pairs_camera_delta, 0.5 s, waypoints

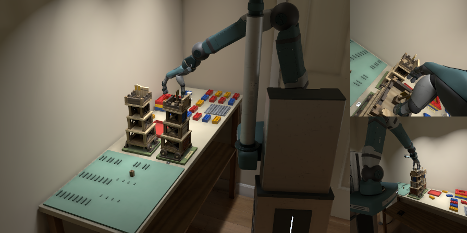R -6 -103 1610, -4 91 42, -84 -26 47, 73, tips 15 2 124, 21 90 126, 4 90 126. Base. Camera 931, -3 -90 -44

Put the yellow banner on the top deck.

position x=-1 y=-12 z=-6 rotation rx=+0.3 ry=-0.6 rz=-0.5 grip=+3 thumb thumb_x=+0 thumb_y=-1 thumb_z=+0 index index_x=+0 index_y=+0 index_z=+0 middle middle_x=+0 middle_y=+1 middle_z=+0 | base forward=+0 left=+0 turn_left=+0.0
